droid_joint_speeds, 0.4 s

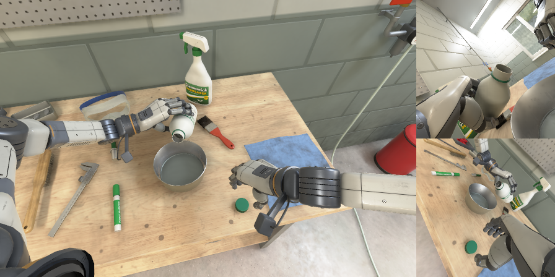R joints 85 41 -116 125 -141 40 -129, 341 -13 91, -1 0 -100, 55 83 0, 54, tips 15 12 124, 21 82 125, 4 81 125, -12 82 122, -28 84 109. L joints 62 56 -110 64 44 56 29, 520 222 103, 54 -56 -63, -38 51 -77, 60, tips 17 -8 124, 21 -84 125, 4 -83 126, -12 -79 121, -28 -88 110. Torso joints 715. Camera 112 21 599, 58 17 -80, 28 -96 0

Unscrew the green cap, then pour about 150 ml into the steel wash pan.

[0.00, 0.00, 0.00, 0.00, 0.00, 0.00, 0.00, 0.43, 0.000, 0.000, 0.000, 0.000, 0.000, 0.000, 0.000, 0.000, 0.000, 0.000, 0.000, 0.000, 0.000, 0.000, 0.000, -0.23, -0.05, 0.23, -0.11, 0.05, 0.29, -0.64, 0.53, 0.000, 0.000, 0.000, 0.000, 0.000, 0.000, 0.000, 0.000, 0.000, 0.000, 0.000, 0.000, 0.000, 0.000, 0.000, 0.000]
